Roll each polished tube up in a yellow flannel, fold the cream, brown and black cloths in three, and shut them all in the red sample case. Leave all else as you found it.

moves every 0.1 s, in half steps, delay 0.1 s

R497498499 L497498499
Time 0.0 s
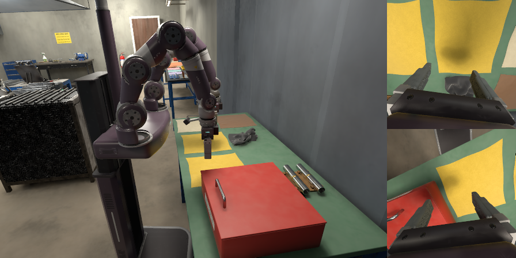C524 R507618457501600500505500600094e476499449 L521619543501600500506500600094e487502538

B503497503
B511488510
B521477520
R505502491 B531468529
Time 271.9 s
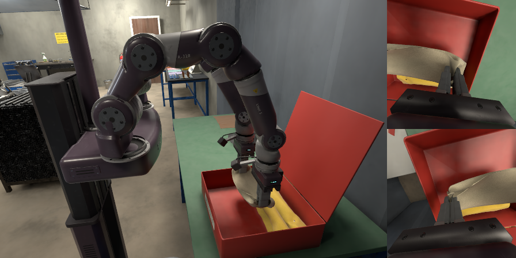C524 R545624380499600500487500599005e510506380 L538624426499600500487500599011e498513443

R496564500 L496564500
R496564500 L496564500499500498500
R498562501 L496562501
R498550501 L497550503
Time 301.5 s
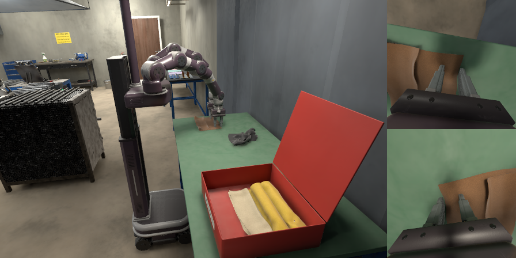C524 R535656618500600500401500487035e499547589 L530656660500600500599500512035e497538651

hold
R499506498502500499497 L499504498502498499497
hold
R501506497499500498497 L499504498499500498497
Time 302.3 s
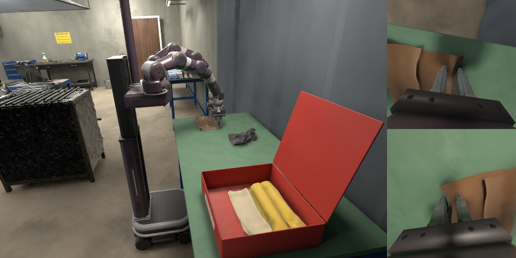C524 R536656618501600500401501487024e499547589 L530656660500600500599500513024e497538651

hold
R499506496499500498497 L500504500500500500497
L500504500500500500500
R499506498500500500497 L499504498
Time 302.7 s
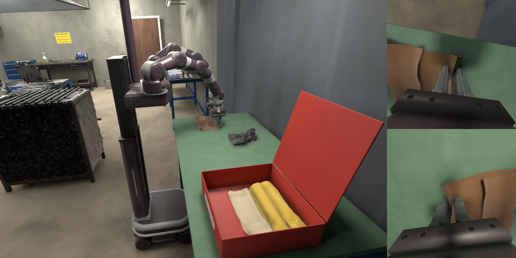C524 R536656618501600500401501487019e499547589 L530656660500600500599500513018e497538651

hold
hold
hold
R499506498499500498493 L497504499500500500492
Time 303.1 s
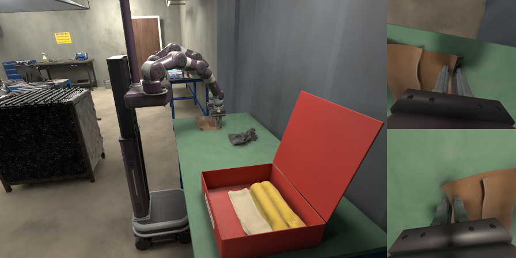C524 R536656618500600500401500487017e500547589 L530656661500600500599500513018e497538651

hold
R499506496502500499496 L499504498499500498496
hold
R497506497500500500497 L497504499500500500497
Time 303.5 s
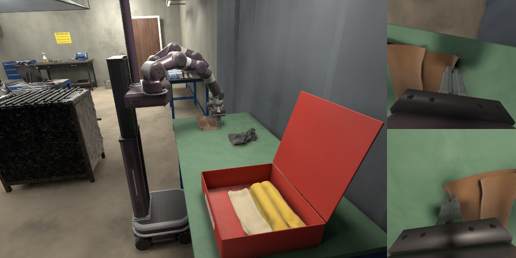C524 R536656618501600500401501488003e499547589 L530656661501600500599499513004e497538651

hold
hold
hold
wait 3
Le510502503
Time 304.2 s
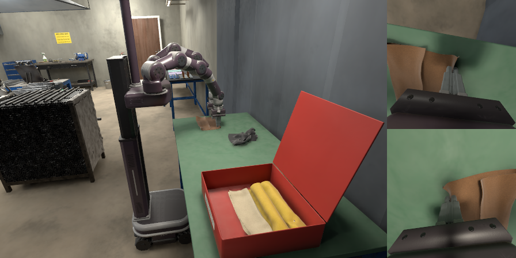C524 R536656618501600500401501488003e499547589 L530656661501600500599499513002e497538651

hold
hold
hold
hold
R495496498 L495494498
